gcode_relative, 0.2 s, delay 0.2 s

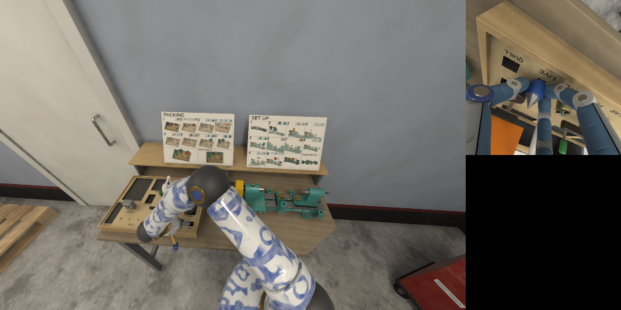R 347 442 63, 50 -3 -86, -1 100 -4, 17, tips 0 -30 146, 7 6 146, -8 7 147. Base. Head 4 42. Camera 23 157 812, 74 5 -67, 7 -100 0

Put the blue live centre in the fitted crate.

G91 G1 X-0.2 Y-2.7 Z1.3 A0.0 B0.0 C0.0 S20.9
M100 (thumb) 0.0 2.4 -0.3
M100 (index) 1.5 0.7 -0.1
M100 (middle) -1.1 -0.2 0.0
